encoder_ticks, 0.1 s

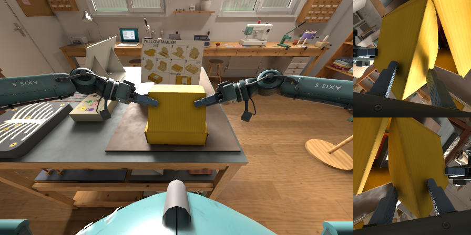R joints 105 58 -108 109 -37 35 165, 473 -89 152, 17 85 -49, -67 47 58, 50. L joints 107 57 -111 107 -33 36 162, 476 93 153, 16 -85 -50, 66 46 -59, 49. Torso joints 255. Base. Head 0 42. Camera 113 0 409, 74 0 -67, 0 -100 0
3240,2702,823,3285,1629,2444,3925,50,3267,2694,789,3265,1676,2461,3887,49,255,0,0,2048,2049,2525

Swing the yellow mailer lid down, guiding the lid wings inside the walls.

3218,2665,822,3210,1679,2518,3946,49,3247,2649,785,3192,1721,2528,3918,49,254,0,0,2048,2049,2525
